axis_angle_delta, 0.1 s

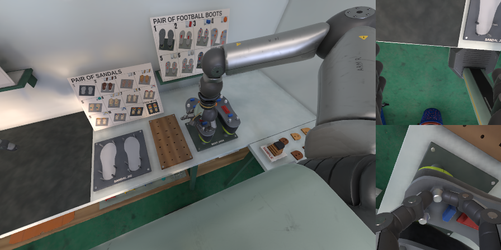R 443 -225 148, 1 0 -100, 84 54 1, 9, tips 0 -16 144, 23 104 128, 0 11 144, -23 103 128. L 453 425 333, 0 0 -100, 0 -100 0, 126, tips 0 76 145, 23 -74 147, 0 -74 147, -23 -74 147. Base. Head -21 53. Camera 124 -25 660, 56 -22 -80, -36 -93 0

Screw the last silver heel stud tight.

right position: -0.1 -0.1 0.3; rotation: -0.15 0.27 0.95 0.3; gripper: 1.0; thumb: 0.0 0.0 0.0; index: 0.0 0.0 0.0; middle: 0.0 0.1 0.0; ring: 0.0 0.0 0.0
left position: 0.0 0.0 0.0; rotation: 0.80 0.59 0.08 0.1
base: 0.0 0.0 0.0
